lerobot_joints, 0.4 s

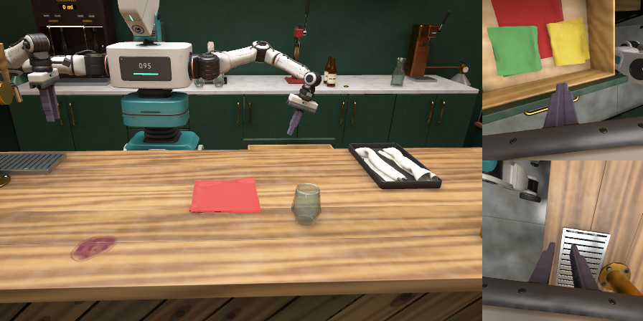R joints 98 72 -74 125 106 -108 -38, 336 -305 1081, 0 0 -100, 100 7 0, 30. L joints 80 139 -102 91 111 -85 -49, 6 606 922, 3 -33 -94, 7 -94 33, 0. Torso joints 399. Base. Camera 1569 420 1463, -91 -2 -40, -3 100 1
{"right_j1.pos": 97.7, "right_j2.pos": 72.0, "right_j3.pos": -73.9, "right_j4.pos": 125.5, "right_j5.pos": 106.0, "right_j6.pos": -107.6, "right_j7.pos": -37.6, "right_grip.pos": 23, "left_j1.pos": 79.7, "left_j2.pos": 139.1, "left_j3.pos": -101.8, "left_j4.pos": 91.1, "left_j5.pos": 111.1, "left_j6.pos": -85.5, "left_j7.pos": -48.6, "left_grip.pos": 0, "t1.pos": 399.1, "forward.pos": 0.0, "left.pos": 0.0, "turn_left.pos": 0.0}

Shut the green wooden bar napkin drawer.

{"right_j1.pos": 97.7, "right_j2.pos": 72.0, "right_j3.pos": -73.9, "right_j4.pos": 125.5, "right_j5.pos": 106.0, "right_j6.pos": -107.6, "right_j7.pos": -37.6, "right_grip.pos": 23, "left_j1.pos": 80.3, "left_j2.pos": 144.6, "left_j3.pos": -104.8, "left_j4.pos": 87.1, "left_j5.pos": 110.3, "left_j6.pos": -86.7, "left_j7.pos": -58.3, "left_grip.pos": 0, "t1.pos": 399.1, "forward.pos": 0.0, "left.pos": 0.0, "turn_left.pos": 0.0}
